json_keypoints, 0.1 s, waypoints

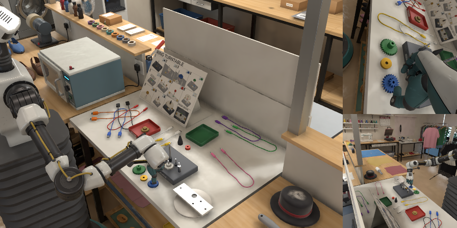R 388 -393 898, -1 0 -100, 37 93 0, 18, tips 17 24 107, 17 71 108, 7 43 74, -10 40 66, -21 39 59. Camera -84 -1423 1955, 41 73 -55, 86 -51 -5
{"arm": {"points": [388.3, -392.6, 1018.2, 380.5, -410.6, 898.3, 394.8, -374.9, 898.2], "thumb": [16.7, 23.6, 106.6], "index": [17.0, 70.9, 107.7], "middle": [6.6, 43.3, 74.5], "ring": [-9.7, 40.1, 65.8], "little": [-21.4, 39.2, 59.2]}}

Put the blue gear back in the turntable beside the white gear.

{"arm": {"points": [388.9, -391.9, 1012.6, 381.4, -410.6, 892.8, 395.1, -374.5, 892.5], "thumb": [16.8, 23.6, 106.7], "index": [17.0, 70.8, 107.6], "middle": [6.6, 43.3, 74.6], "ring": [-9.8, 41.0, 65.7], "little": [-21.1, 39.3, 58.9]}}
